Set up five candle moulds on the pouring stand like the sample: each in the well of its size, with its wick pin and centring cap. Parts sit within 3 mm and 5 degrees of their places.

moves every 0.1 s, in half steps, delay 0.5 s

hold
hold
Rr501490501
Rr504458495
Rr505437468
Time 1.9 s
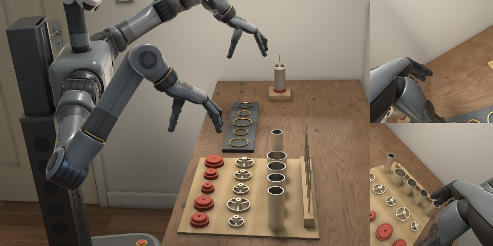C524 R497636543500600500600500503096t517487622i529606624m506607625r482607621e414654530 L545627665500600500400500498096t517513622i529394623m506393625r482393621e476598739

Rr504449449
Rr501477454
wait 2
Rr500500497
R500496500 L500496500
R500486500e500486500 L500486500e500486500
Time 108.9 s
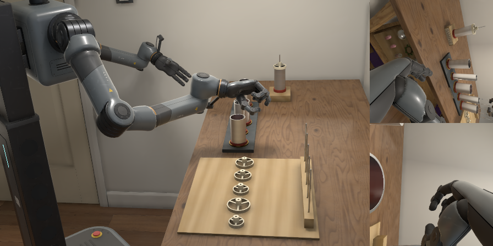C524 R556663626566546441575465556014t517525608i526567609m506544574r487540567e439644582 L481671771526497404428433483096t517513622i529394623m506393625r482393621e376633771

R538502445478494482500
R544502441484496484500
R546502445
R543500455497498497500
R535498464
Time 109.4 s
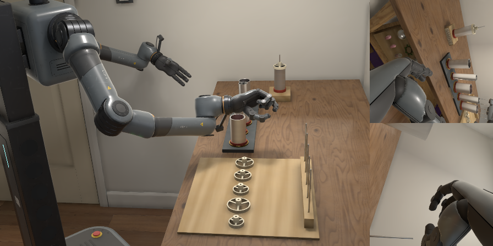C524 R562664615577515437563465569014t517525608i526567609m506544574r487540567e441639578 L481671771526497404428433483096t517513622i529394623m506393625r482393621e376633771

R527498473
R514500486
hold
hold
hold
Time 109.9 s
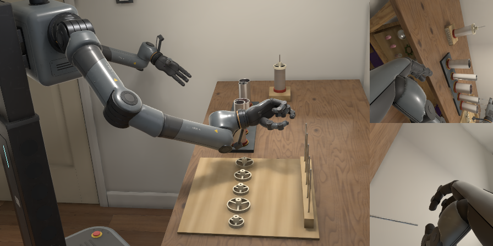C524 R574664601579501439558467575014t517525608i526567609m506544574r487540567e449633578 L481671771526497404428433483096t517513622i529394623m506393625r482393621e376633771

R511506496t500505500i499495500
R522514492
R526514490i499495500
R520510491t500502500i499495500
R513502490i499495500
R506500492t500502500i499495500
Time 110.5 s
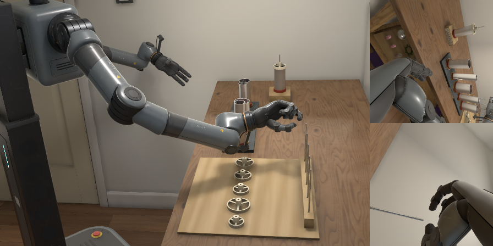C524 R577664598579502439558467575014t517525608i526567609m506544574r487540567e451632579 L481671771526497404428433483096t517513622i529394623m506393625r482393621e376633771

R504498498t500503500i500495500
Rt500504500i500495500
Rt500504500i500495500
Rt500504500i500496500
R500500497t500505500
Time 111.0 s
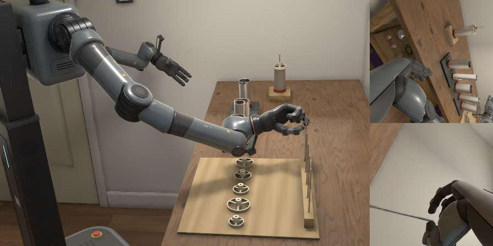C524 R582667596579501439558467574004t517530608i525558609m506544574r487540567e455632582 L481671771526497404428433483096t517513622i529394623m506393625r482393621e376633771

Rt500505500
R500500500t500500499
Rt501501498i500496497r500500499
Rt501503497i500494496m500500497r500500497
Rt501505497
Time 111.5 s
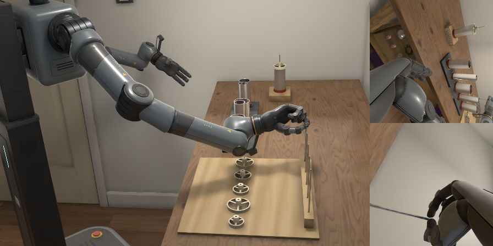C524 R582667596579502439558467574000t517536608i524551609m506544574r487540567e455632582 L481671771526497404428433483096t517513622i529394623m506393625r482393621e376633771

R500496500t501505498i500494497m500500497r500500497
R500478500m500500497r500500497
R499454502t501503499i500496497m500500497r500500497
R497430510m500500497r500500497
R494416523
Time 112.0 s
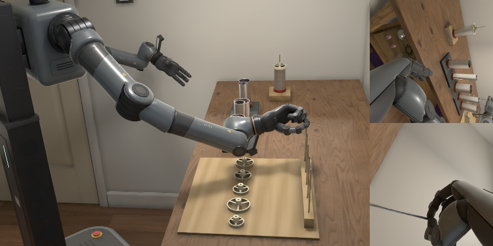C524 R582667596579502439558467575000t517537607i524551609m506544573r487540565e455632582 L481671771526497404428433483096t517513622i529394623m506393625r482393621e376633771

R488422552m500500498r500501498
R482434578500498500500
R479450594t501505498i499494496m500500497r500501498
R477462600501496498500e505522522
R476472605501494498500
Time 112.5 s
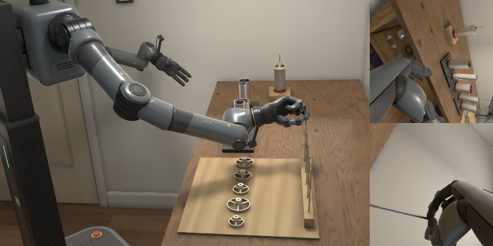C524 R582655597579502439558467575000t517537607i524550609m506544568r487540561e452629577 L481671771526497404428433483096t517513622i529394623m506393625r482393621e376633771

R476478605500494497500t501503499i500496497m500501499r500501499
R476480607500494497500m500501501r500501500
R476484607501494498500
R474486606501494498500
R474484606501492498500t501504499i499495496e519518549
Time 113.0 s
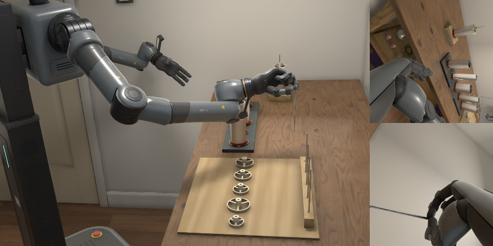C524 R577641620581502441556467576000t517537607i524550609m506544565r487542558e452634581 L481671771526497404428433483096t517513622i529394623m506393625r482393621e376633771

R474484606500492500500e519514552
R474486606502492501500m500500498r500500499e520516558
R476486607503492500500e519516562
R476484607501494498500e518512567
R474484606500494500500
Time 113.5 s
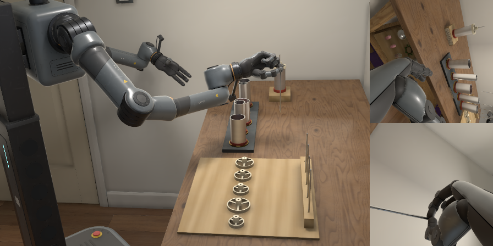C524 R570636649584501446551465579000t517537607i524550609m506545566r487542558e456641594 L481671771526497404428433483096t517513622i529394623m506393625r482393621e376633771

R474486606500492500500
R474486606501492498500
R476486605
R474488606502496501500
R474490606502494501500
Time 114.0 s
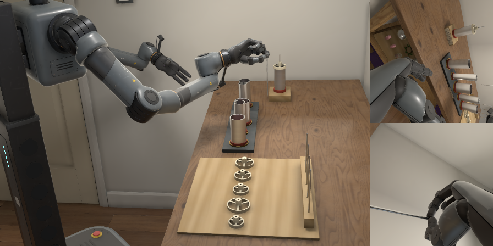C524 R563632679587502451546464581000t517537607i524550609m506545564r486542557e460645612 L481671771526497404428433483096t517513622i529394623m506393625r482393621e376633771

R477494600
R480500590500498500500
R481506576
R484512560500498500500
R490518541
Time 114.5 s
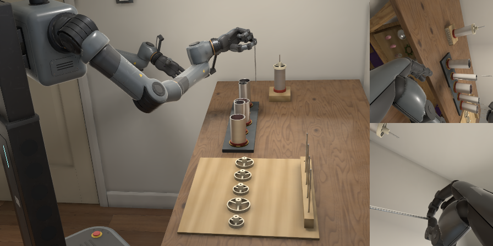C524 R557628708590502456542463583000t517537607i524550609m506545564r486542557e463644633 L481671771526497404428433483096t517513622i529394623m506393625r482393621e376633771

R495520525i499494495r500501499
hold
R499504502
hold
hold
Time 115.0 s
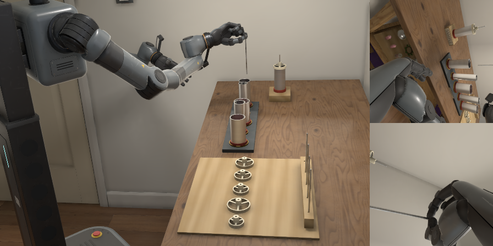C524 R552630729590501457540463584000t517537607i524550609m506545564r486542557e462640649 L481671771526497404428433483096t517513622i529394623m506393625r482393621e376633771

R498512496503500503500
R497528495505500504500
R497542495
R498552499
R500558500
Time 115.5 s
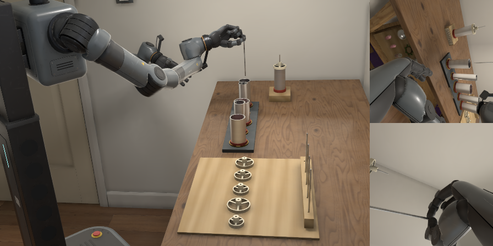C524 R551632731590502457540463584000t517537607i524550609m506545564r486543556e462640650 L481671771526497404428433483096t517513622i529394623m506393625r482393621e376633771

R500558500
R500558500
R499554502
R500540500
R500522500
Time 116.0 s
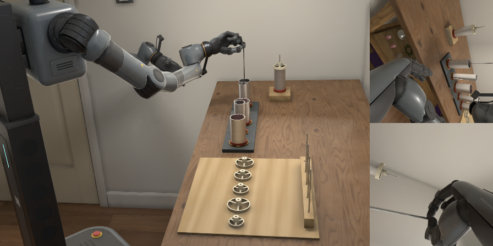C524 R551643730590504457541462583000t517537607i524550609m506545564r486543556e460642650 L481671771526497404428433483096t517513622i529394623m506393625r482393621e376633771

R498510499
hold
hold
hold
R500504500
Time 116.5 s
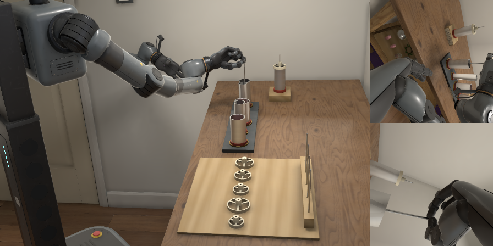C524 R551656730590504457541462583000t517537607i524550609m506545564r486543556e459641653 L481671771526497404428433483096t517513622i529394623m506393625r482393621e376633771

R499508502501500498500
R499512502
R500516500
R500520500
R500522500
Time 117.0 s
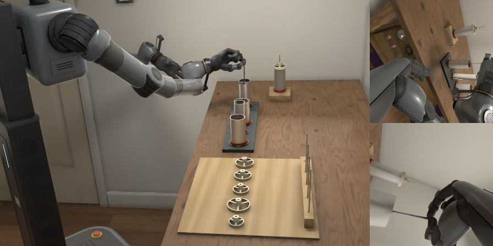C524 R551657730590504457541462583000t517537607i524550609m506545564r486543556e459642653 L481671771526497404428433483096t517513622i529394623m506393625r482393621e376633771

R500518500
R500512500
hold
hold
R500500500
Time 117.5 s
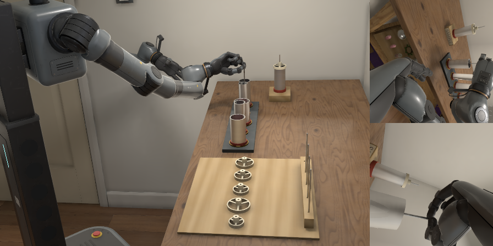C524 R551662731590504457541462583000t517537607i524550609m506545564r486543556e458641655 L481671771526497404428433483096t517513622i529394623m506393625r482393621e376633771

hold
Rt501502500i500495496
Rt500501500i500498499
R498498499t500499500i500501500
R498496499t500498500i500502500
Rt500498500i500502500
R500498500t500497500i500504500m500500501r500499501
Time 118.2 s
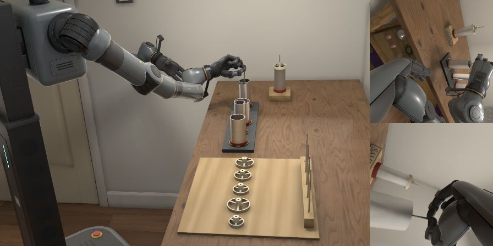C524 R551664731590504457541462583000t517537607i524550609m506545564r486543556e458641656 L481671771526497404428433483096t517513622i529394623m506393625r482393621e376633771

R499498502t500491501i501511500m500499505r500499505
R484492507t500488500i501514500m500498507r500499505
R468484510t500492500i501511500m500499507r500499505
R461462494t501497500m500500506r500499505
R464444468r500499504
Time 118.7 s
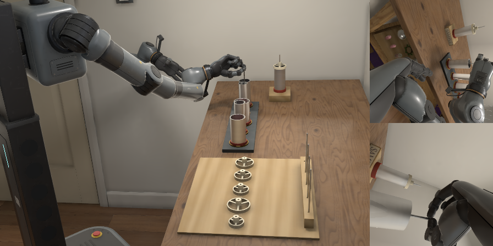C524 R551663731590504457541462583000t517535607i524552609m506545564r486543556e458641656 L481671771526497404428433483096t517513622i529394623m506393625r482393621e376633771

R469460430498502499500r500499504
R477486403498506499500m500500501r500499502
R489502392498506499500
R500506391498506499500
R510508391498508499500
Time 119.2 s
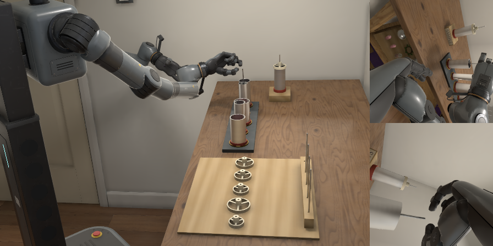C524 R544657730590504458541462583013t517525608i526567609m506543573r487541564e456646648 L481672771526497404428433483096t517513622i529394623m506393625r482393621e376633771

R515508391498510499500e494498417
R517508392498508499500
R520506392498508499500
R523506391500510500500
R521506393499510502500
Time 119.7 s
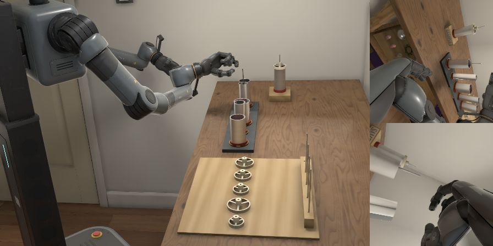C524 R540654704589504454544463582013t518525608i526567609m506543574r487540567e453652622 L481671771526497404428433483096t517513622i529394623m506393625r482393621e376633771

R521506393497510500500
R521506393498510499500
R521508393498510499500
R518506393497510500500
R520506392497510500500e489468444
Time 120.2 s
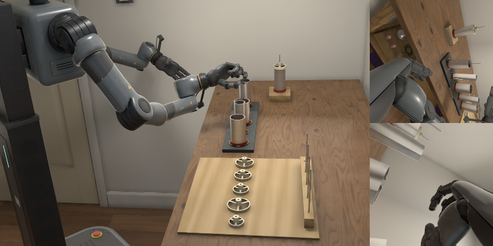C524 R545656674585504448550464579013t518525608i526567609m506543574r487540567e450649601 L481671771526497404428433483096t517513622i529394623m506393625r482393621e376633771

R521506393499508502500
R521506393499508502500
R520506394498508499500
R521506393498508499500
R524506393499508502500
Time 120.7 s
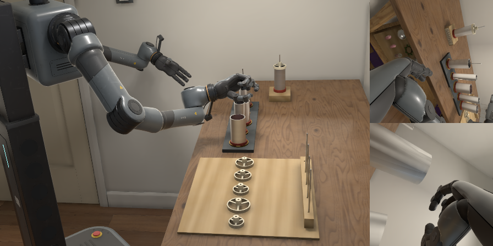C524 R551658645580503440557465575013t518525608i526567609m506543574r487540567e446642585 L481671771526497404428433483096t517513622i529394623m506393625r482393621e376633771

R527506395499506502500
R532506399498506499500
R538506404e511470486
R542506415500502500500e519472493
R543506432
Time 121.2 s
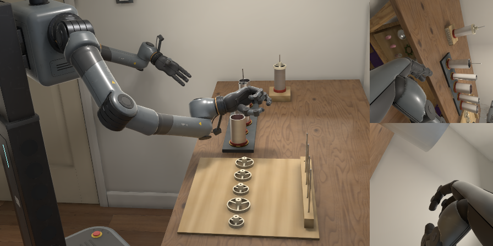C524 R557660615576502435562467571013t518525608i526567609m506543574r487540567e442633573 L481671771526497404428433483096t517513622i529394623m506393625r482393621e376633771

R541510448
R531514463
R520516475
R509512489
hold
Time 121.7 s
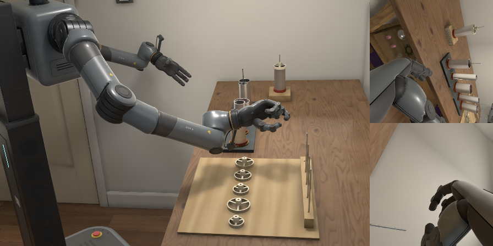C524 R567661589574501432564467569013t518525608i526567609m506543574r487540567e446626570 L481671771526497404428433483096t517513622i529394623m506393625r482393621e376633771

hold
hold
R511508493t500503500i500497500
R523514488t500505500i500495500
R527512486i500495500
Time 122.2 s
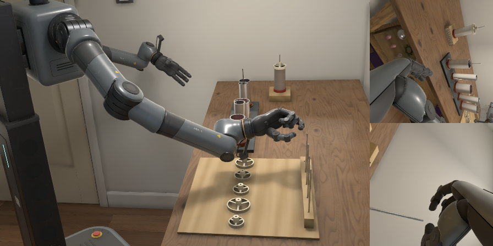C524 R573665582573502432564467569013t518525608i526567609m506543574r487540567e449627573 L481671771526497404428433483096t517513622i529394623m506393625r482393621e376633771

R523506485i500495500
R513502487i500495500
R506500492t500502500i500495500
Rt499502500i499495500
R503500500t499503500i499495500
Rt500504500i500495500
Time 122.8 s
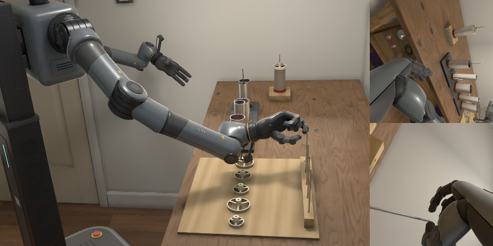C524 R578667579573501432564467569007t518530608i525562609m506543574r487540567e453627577 L481671771526497404428433483096t517513622i529394623m506393625r482393621e376633771

Rt500504500i499495500
R498500499t500505500
Rt500505500
Rt500505499
Rt501501499i500497498
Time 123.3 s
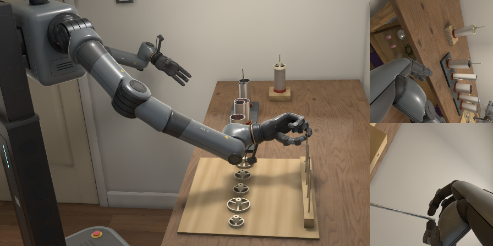C524 R579667578573502432564467569000t517533608i525554609m506543574r487540567e454627577 L481671771526497404428433483096t517513622i529394623m506393625r482393621e376633771

Rt501502498i500494496m500500498r500500498
Rt501503497i499493495m500500497r500500497
R500496500t501504497m500500497r500500497
R500478500t501506498m500500497r500500497
R499458502m500500497r500500497
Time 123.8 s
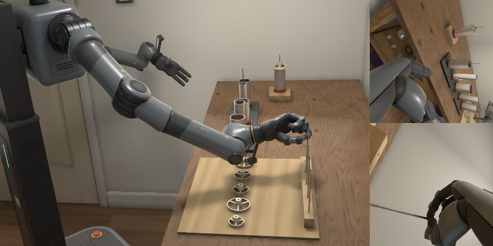C524 R579667578573502432564467569000t517538608i524551610m506543574r487540567e454627577 L481671771526497404428433483096t517513622i529394623m506393625r482393621e376633771

R496438515m500500497r500500497
R491426529
R486432558m500500497r500500497
R479448581500498500500
R477462593500496500500
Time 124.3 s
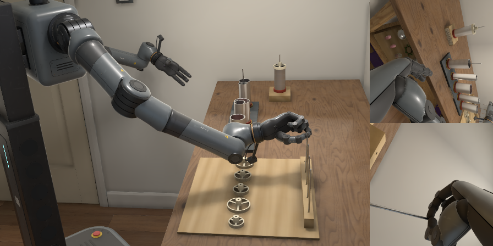C524 R579664578573502432564467569000t517537607i524550609m506543570r487540563e453625575 L481671771526497404428433483096t517513622i529394623m506393625r482393621e376633771

R476470597501494498500m500500497r500501498
R475476599501492498500e504514511
R474478600501492498500e508514515
R475478602501492498500m500501499r500502499
R475482602500490500500
